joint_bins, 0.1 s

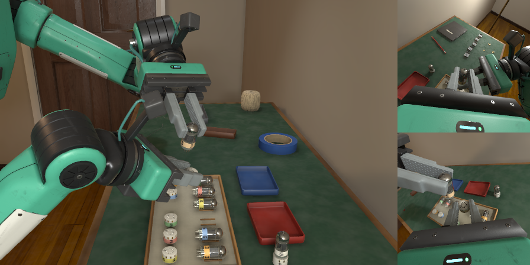R joints 11 18 3 123 -125 78 -13, 575 -202 162, 62 63 -46, 62 -76 -20, 24. L joints 61 9 -62 101 -129 60 19, 579 -191 234, 33 -76 -56, -88 -46 9, 21. Torso joints 630. Camera 601 -705 425, -2 93 -36, 100 2 1

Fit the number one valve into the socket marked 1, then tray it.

128 128 128 128 128 128 128 0 125 129 126 126 129 117 116 1 128
